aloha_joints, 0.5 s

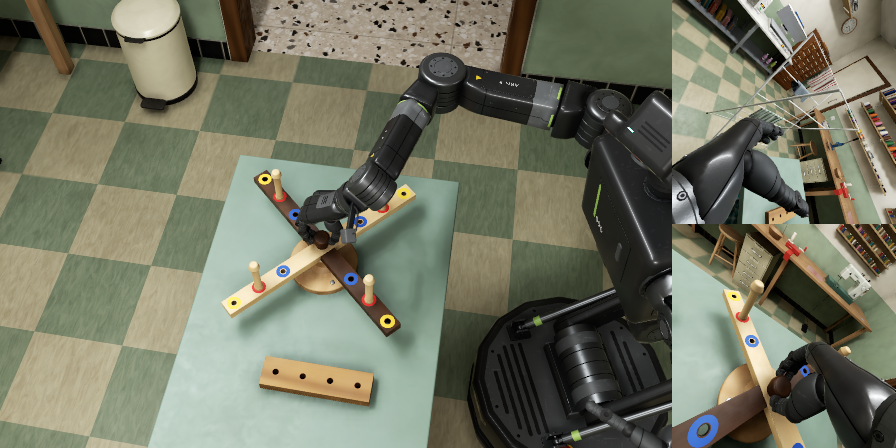R joints 100 30 -89 86 56 -86 81, 631 -158 112, 0 0 -100, 91 -42 0, 27, tips 16 24 124, 24 66 126, 6 67 126, -9 41 57, -21 40 52. L joints -1 61 79 142 77 -92 129, 330 421 377, 88 -46 -6, -42 -84 34, 96, tips 15 12 123, 21 -106 124, 4 -106 125, -13 -107 122, -28 -104 102. Torso joints 205. Base. Camera 686 693 1464, -6 -54 -84, -99 16 -4
[-0.019, 1.059, 1.385, 2.482, 1.338, -1.605, 2.256, 1.00, 0.015, 0.012, 0.123, 0.021, -0.106, 0.124, 0.004, -0.106, 0.125, -0.013, -0.107, 0.122, -0.028, -0.104, 0.102, 1.749, 0.521, -1.549, 1.494, 0.970, -1.506, 1.413, 0.28, 0.016, 0.024, 0.124, 0.024, 0.066, 0.126, 0.006, 0.067, 0.126, -0.009, 0.041, 0.057, -0.021, 0.040, 0.052, 0.205, 0.000, 0.000, 0.000]

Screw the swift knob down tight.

[-0.021, 1.053, 1.382, 2.488, 1.335, -1.603, 2.254, 1.00, 0.015, 0.012, 0.123, 0.021, -0.106, 0.124, 0.004, -0.106, 0.125, -0.013, -0.107, 0.122, -0.028, -0.104, 0.102, 1.740, 0.315, -1.545, 1.237, 0.979, -1.849, 1.882, 0.13, 0.017, 0.041, 0.120, 0.023, 0.056, 0.123, 0.006, 0.057, 0.122, -0.010, 0.042, 0.056, -0.021, 0.042, 0.051, 0.207, 0.000, 0.000, 0.000]
